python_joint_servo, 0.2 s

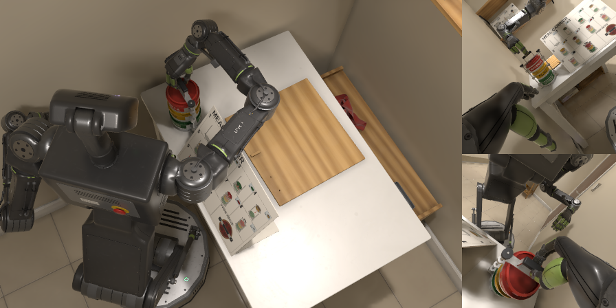R joints 82 25 -83 79 119 -87 -83, 440 -53 253, 0 0 -100, -72 70 0, 12, tips 17 32 124, 23 59 125, 10 58 126, -10 43 56, -22 42 51. L joints -34 12 38 132 86 -85 -66, 233 251 144, 21 -31 -93, -55 75 -37, 96, tips 15 12 123, 21 -106 124, 4 -106 125, -13 -107 122, -28 -104 102. Torso joints 470. Base. Camera -356 -372 1650, 39 6 -92, 24 -97 4
right.servo_j([1.430, 0.444, -1.443, 1.384, 2.071, -1.524, -1.441])
right.gripper.move(0.012)
right.move_thumb(0.017, 0.032, 0.124)
right.move_index(0.023, 0.059, 0.125)
right.move_middle(0.010, 0.058, 0.126)
right.move_ring(-0.010, 0.043, 0.056)
right.move_little(-0.022, 0.042, 0.051)
left.servo_j([-0.601, 0.213, 0.667, 2.312, 1.500, -1.482, -1.151])
left.gripper.move(0.096)
left.move_thumb(0.015, 0.012, 0.123)
left.move_index(0.021, -0.106, 0.124)
left.move_middle(0.004, -0.106, 0.125)
left.move_ring(-0.013, -0.107, 0.122)
left.move_little(-0.028, -0.104, 0.102)
torso.move(0.470)
base.move(0.000, 0.000, 0.000)

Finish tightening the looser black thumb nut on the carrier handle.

right.servo_j([1.438, 0.440, -1.448, 1.380, 2.075, -1.525, -1.439])
right.gripper.move(0.000)
right.move_thumb(0.019, 0.067, 0.107)
right.move_index(0.021, 0.043, 0.118)
right.move_middle(0.005, 0.041, 0.116)
right.move_ring(-0.011, 0.042, 0.056)
left.servo_j([-0.600, 0.216, 0.669, 2.314, 1.502, -1.484, -1.145])
torso.move(0.469)
